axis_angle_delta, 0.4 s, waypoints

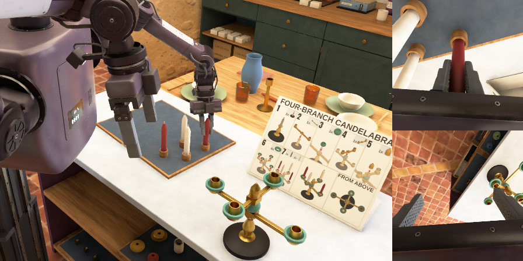R 298 -114 495, 20 0 -98, 0 100 0, 110. L 370 561 96, 15 -31 -94, 90 44 0, 20. Base. Camera 446 -691 866, -8 85 -52, 99 13 6

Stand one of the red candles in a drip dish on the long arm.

right position: 0.0 0.0 0.0
left position: 0.5 -1.4 7.2; rotation: 0.06 -0.22 0.97 0.5; gripper: 0.0
base: 0.0 0.0 0.0
